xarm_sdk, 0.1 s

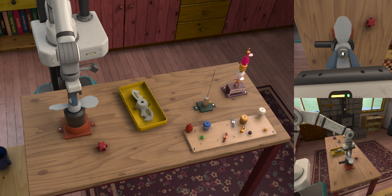R 599 -74 172, 1 0 -100, 100 1 1, 30. Camera 1519 -212 1176, -61 30 -73, 36 93 7
arm.set_servo_cartesian([598.8, -74.3, 171.7, 179.6, 0.1, 90.8])
arm.set_gripper_position(235)

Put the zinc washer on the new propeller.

arm.set_servo_cartesian([599.7, -74.4, 170.4, 179.5, 0.0, 90.8])
arm.set_gripper_position(367)
